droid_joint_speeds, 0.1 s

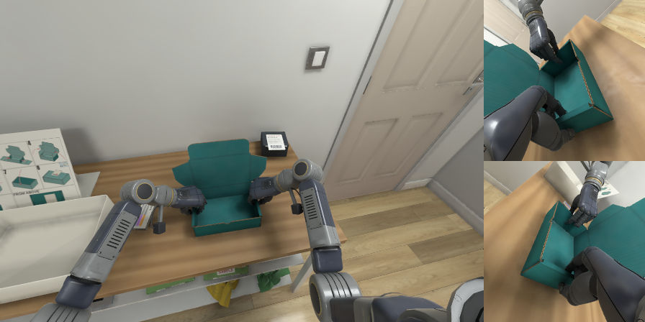R joints 6 28 -3 78 43 -90 -80, 522 -105 44, 17 8 -98, 15 98 11, 0, tips 13 41 122, 16 60 124, 7 45 62, -10 43 56, -22 42 51. L joints 44 36 -62 84 63 -70 -61, 513 109 39, 17 -5 -98, -27 96 -10, 6, tips 14 -27 124, 19 -46 122, 6 -50 68, -10 -43 56, -22 -42 51. Torso joints 592. Base. Camera 114 -8 657, 72 -7 -69, -10 -99 0

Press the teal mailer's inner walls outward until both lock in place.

[-0.02, 0.03, -0.01, 0.00, 0.00, 0.00, 0.03, 1.00, 0.000, 0.000, 0.000, -0.005, 0.011, -0.002, 0.000, 0.000, 0.000, 0.000, 0.000, 0.000, 0.000, 0.000, 0.000, 0.21, -0.09, 0.04, 0.18, 0.14, -0.07, -0.11, 1.00, 0.008, 0.010, 0.009, 0.002, -0.010, 0.009, 0.000, 0.000, 0.000, 0.000, 0.000, 0.000, 0.000, 0.000, 0.000, 0.001, 0.000, 0.000, 0.00]
